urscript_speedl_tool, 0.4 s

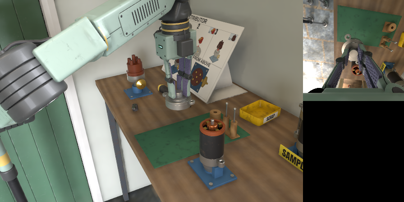R 42 295 614, 0 100 0, 87 0 49, 22. Base. Camera 497, -4 47 88, 100 9 0

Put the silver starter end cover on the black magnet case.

speedl(in_tool([-0.199, 0.042, -0.037, 0.01, 0.02, 0.92]), a=5)
rq_move(255)
set_base([0.000, 0.000, 0.000])
